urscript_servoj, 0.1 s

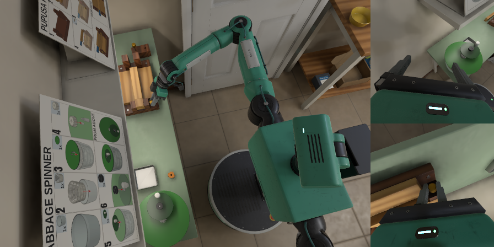R joints 84 98 -92 117 -90 48 -158, 504 -502 63, 53 22 -82, 0 96 26, 21. L joints 67 53 -27 119 -101 88 3, 577 252 325, 63 -44 -64, -70 -69 -21, 110. Torso joints 576. Base. Camera 449 59 1190, -6 -34 -94, -97 23 -2
servoj([1.4713, 1.7039, -1.5978, 2.0357, -1.5679, 0.8359, -2.7514]) # right
rq_move(206) # right
servoj([1.1640, 0.9283, -0.4676, 2.0771, -1.7542, 1.5333, 0.0494]) # left
rq_move(0) # left
set_torso([0.576])
set_base([0.000, 0.000, 0.0000])

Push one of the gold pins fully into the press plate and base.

servoj([1.4706, 1.6902, -1.5938, 2.0236, -1.5685, 0.8373, -2.7484]) # right
rq_move(255) # right
set_base([0.000, 0.000, 0.0002])
